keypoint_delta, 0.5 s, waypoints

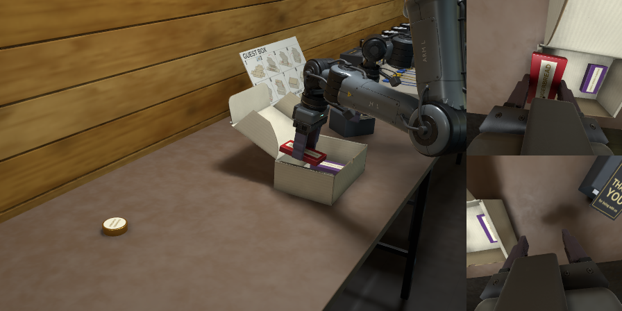R 392 479 1442, -8 99 6, 54 0 84, 70. L 185 486 1168, -12 99 8, 58 1 82, 57. Base. Camera 611, 0 39 92, 100 -1 0

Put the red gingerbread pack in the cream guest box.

R500500500 L529500528498499498508501502 B500500500
